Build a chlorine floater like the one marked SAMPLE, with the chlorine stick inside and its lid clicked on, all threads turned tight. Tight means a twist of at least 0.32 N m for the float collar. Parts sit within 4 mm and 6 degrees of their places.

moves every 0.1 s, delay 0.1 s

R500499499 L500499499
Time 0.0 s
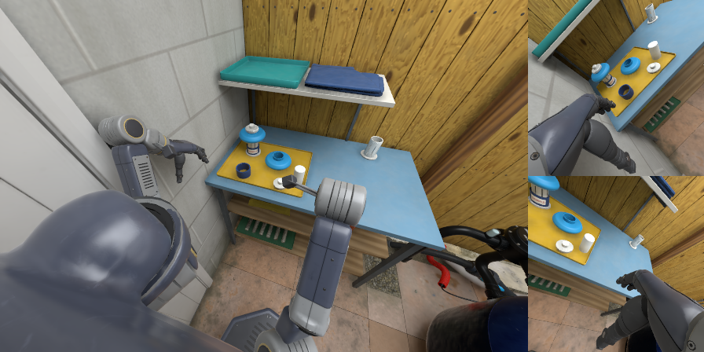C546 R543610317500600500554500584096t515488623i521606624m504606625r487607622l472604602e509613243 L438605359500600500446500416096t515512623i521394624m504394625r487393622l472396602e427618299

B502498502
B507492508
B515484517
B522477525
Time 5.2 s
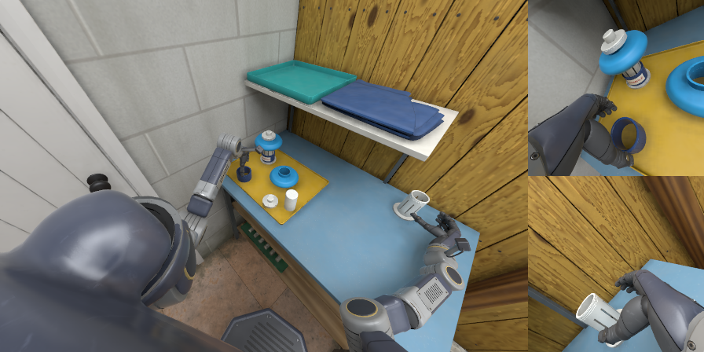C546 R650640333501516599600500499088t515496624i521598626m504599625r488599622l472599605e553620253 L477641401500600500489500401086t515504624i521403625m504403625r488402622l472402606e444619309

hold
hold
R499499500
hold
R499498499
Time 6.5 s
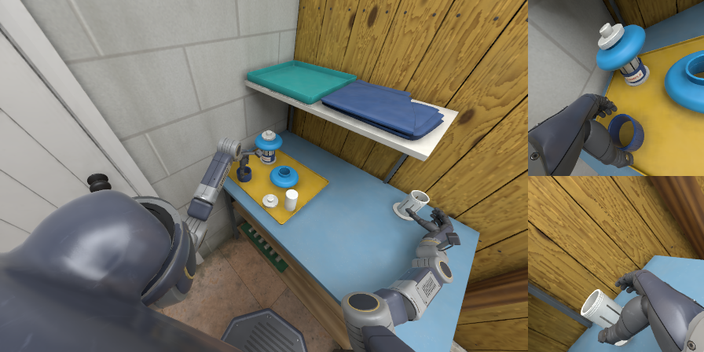C546 R649641339502513599600500498088t515496624i521598626m504599625r488599622l472599605e554619256 L476645400500600500489500401080t515501624i521406625m504405625r488404622l472402606e445620307

R499503520503500500500t500513500i500489500m500488500r500488500l501492503 L500508498t500497500i500501500m500502500r500507500l501508503
R500502517502500500500t500513500i500489500m500488500r500488500l501491504 Lt500488501i500504501m500499500l500505501
R500501509t500512500i500490500m500488500r500488500l500488502 Lt502469497i499514500m500505499
R500499502t500511500i500489500m500488500r500488500l500489500 Lt503454490i499525498m500512499
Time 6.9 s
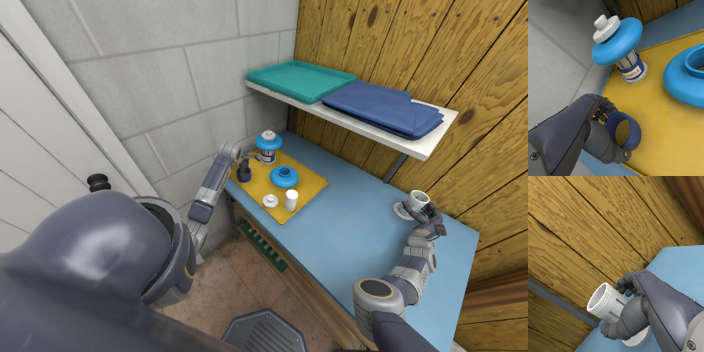C546 R649642348501509600600500499064t515508624i521587626m504587625r488587622l473589609e559613261 L476648400500600500489500401066t515492625i521412626m504410625r488414622l473412609e445621305

Rt500504500i500490500m500494500r500495500l500491500 Li499526497m500514498
Rt500499500i500501500m500500499r500500499l500497500 Lt503456488i499530496m501517498r500504500l500503500
Rt501518498i500495499m500497499r500498500 Ll500504500
Rt503537492i500486497m500493498r500496500 Lt504457488
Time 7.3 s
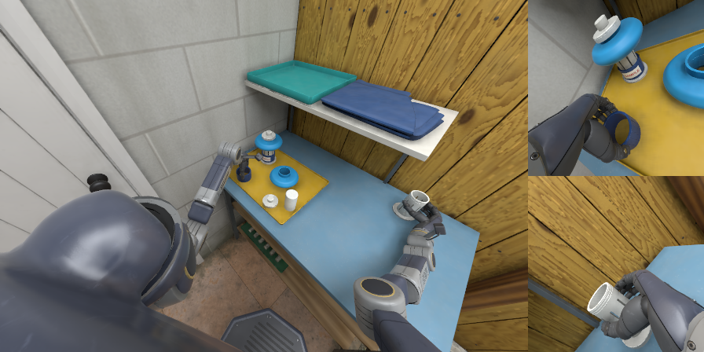C546 R649642348501509600600500499057t515509624i521582626m504582625r488582621l473579609e559613262 L476648400500600500489500401064t515489625i521411626m504410625r488415622l473414609e445621305

Rt504547485i499477495m500487497r500493500 Lt503461490i499527496m500516498r500505500
Ri499476496 Lt502466492i499522497m500515498
Rt503546485i499473495m501484497l500497500 Lt502471495i500519499m501512499r500504500
Rt503544485i500474495m501484497 L500499499t501474496i500516499m501510499
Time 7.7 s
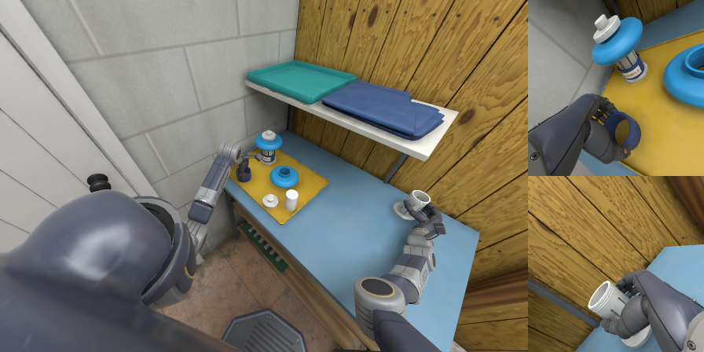C546 R649642348501509600600500499053t516514624i520582625m504582625r487582622l473579609e559613262 L476648400500600500489500401064t515491625i521413625m503412625r487417622l472416609e445621305

R501500498t502541487i500475495m501485497r501493499 Lt501477497i500514499m501509499r500502500
R501500497t501534491i500480497m500488498r501494499 Lt500480498m500508499
Rt500530493i500483498m500489498r501495499 Lt500478497i499515499
Rt500527494i500484498m500490498 Lt501473496i499517499m500509499
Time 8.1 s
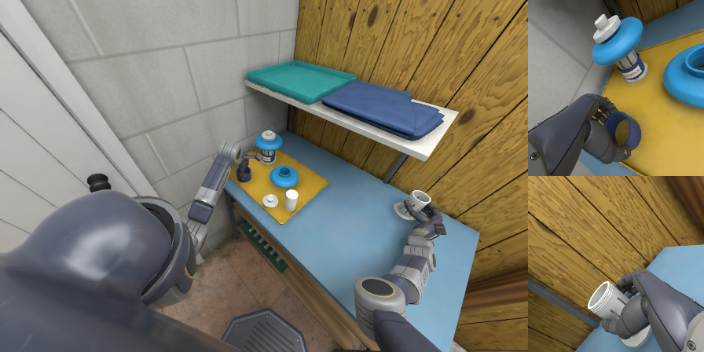C546 R649642348501509600600500499053t516514624i521581625m504582625r488581622l473577609e559613261 L476648400500600500489500401065t515492625i521413625m504412625r487417622l472416609e445621305

Rt499526495i499486498m500491499r500496500 Lt501466494i499520499m501511499r501503499
Rt499525496 Lt502464493i499521498
R497495498t499526495 Lm501512499
R491485496500498500500t501529494i500485498m500491498 Lt502464493i499522498
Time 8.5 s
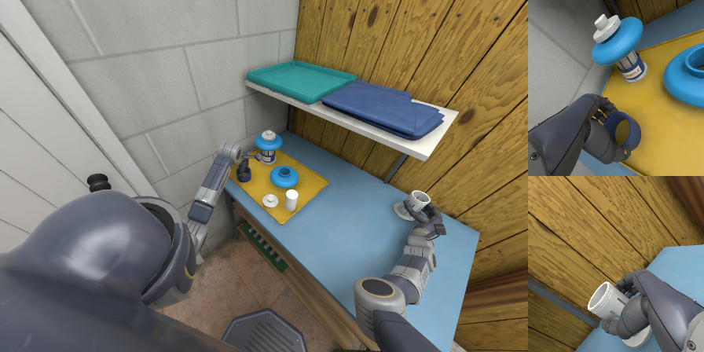C546 R649642348502509600600500499054t515512624i521581625m504581625r488581622l473577609e559613261 L476648400500600500489500401064t515492624i521413625m504412625r488418621l472416609e445621305

R479478495501495500500t502533493i500483498m501490498r500495499 Li499521498
R466478492501491500500t503536491i500481497m501488498 Lt501466494m500511499r500503500
R456483490500489500500t503538490i500480497r501494499 Lt501468494i499520498
R452491489501488500500 Lt501469495i499519499m500510499r500502500
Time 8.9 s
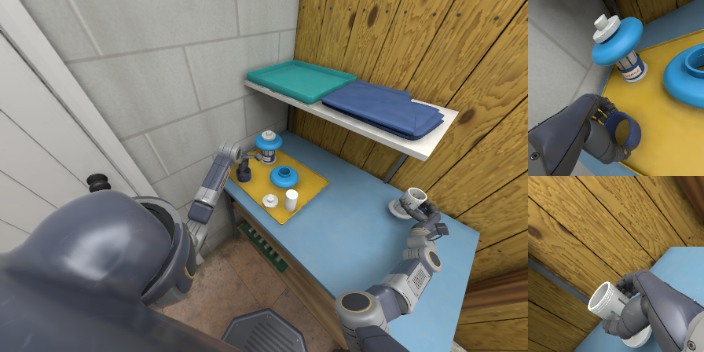C546 R638635345492509599600500508053t515513624i521581625m504581625r487581622l473577609e551619256 L476648400500600500489500401064t515492624i521413625m504412625r487418621l472416609e445621305

R451497490501487501500t502537490 Lt501470496i499518499
R451500489501487501500e483513471 Lt501471496
R451500489501487500500t502535492i499482498e485512470
R451500490501487500500t502533493i499483498m500489498r500495499
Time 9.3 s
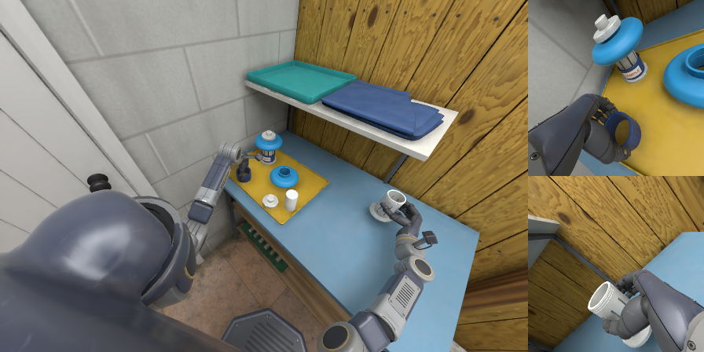C546 R618634342476509597597500524053t515513624i521581625m504581626r488581622l473577609e541626242 L476648400500600500489500401064t515492625i521413625m504412625r487418621l472416609e445621305

R451500490500487500500t502532493 Lt501467494i499519498
R451500490500487500500t502530494i500484498m500490498 Lt501465494i499520498m501511499r501503500
R451500489501487500500t502529494i500485498 L501493498500501500500i499521498
R451500489501487500500 L502481497500503500500
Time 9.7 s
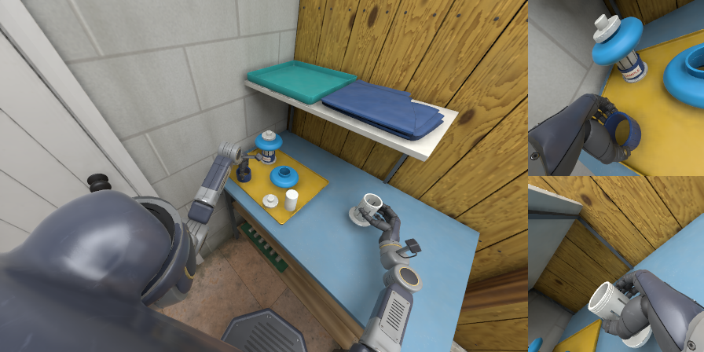C546 R593634338456509589590500544053t515513624i521581626m504581626r487581621l473577609e538632226 L476648400500600500489500401064t515492624i521413625m504412625r487418622l472416609e445621305

R450500490500487500500t501529494 L505468494500506499500
R450500490500487500500t501531493i500484498 L510459488500509500500
R451499489501487500500 L516457481500512500500
R451499489501487501500 L522462474500515500500
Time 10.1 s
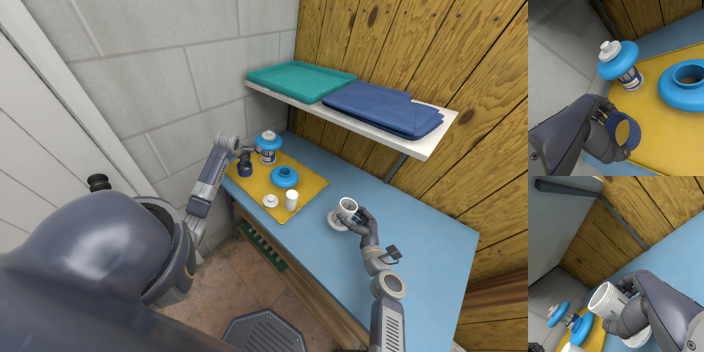C546 R571634333440509580580500560053t515513624i521581626m504581626r487581621l473577609e545634209 L480634397500600500478500402064t515492625i521413625m504412625r488418622l472416609e444619308

R452501490500487501500 L527469468500518500500e498496504
R455503491500488500500 L532479464500518500500e499499501
R463506493500490499500 L534487462500518500500
R473512494500493500500 L535492461499517500500
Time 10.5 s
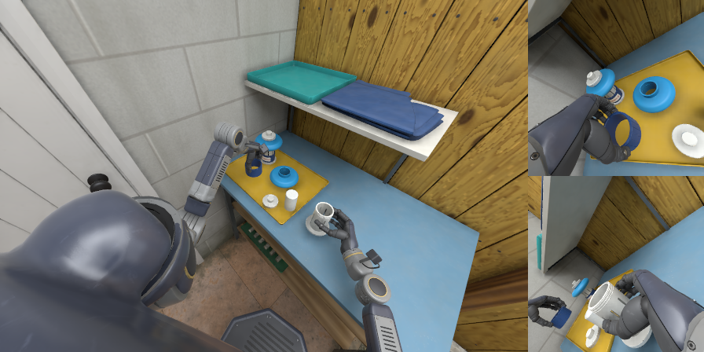C546 R550635330427509567568500574053t515513624i521581626m504581626r487581621l473577609e554634200 L492622383500600501454501411064t515492625i521413625m504412625r488418622l472416609e443618310

R483515495500496500500 L535493461499517500500
R490515497500498500500 L535494461500516500500
R494512498501498500500t500518498i500491499m500494499r500497500 L535494460500516500500t502466494i499520498
R497506498t500502500i500499500m500499500r500499500 L534494460500516500500
